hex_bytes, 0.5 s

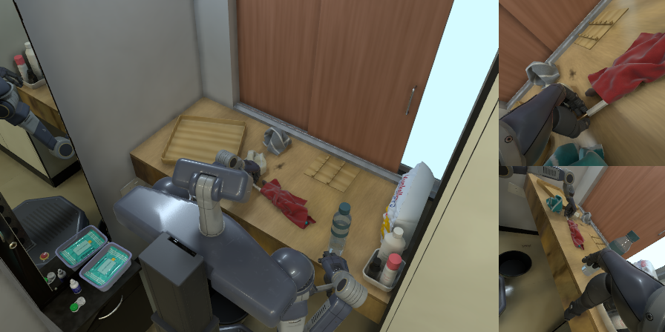R 232 1303 758, -3 98 21, -11 -21 97, 96, tips 15 -12 123, 21 105 125, 4 106 125, -13 107 122, -28 104 102. L -9 1423 1286, 1 100 1, -75 1 -67, 10, tips 15 -33 124, 20 -58 125, 4 -58 124, -13 -57 122, -28 -56 109. Base. Camera 2235, -1 72 70, 100 1 0

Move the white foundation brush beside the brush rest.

8008008008008008000008008008008008008008008008008008008008008008008E07FF7F8800800800FFF800800800800800800800800800800800800800800800800800800
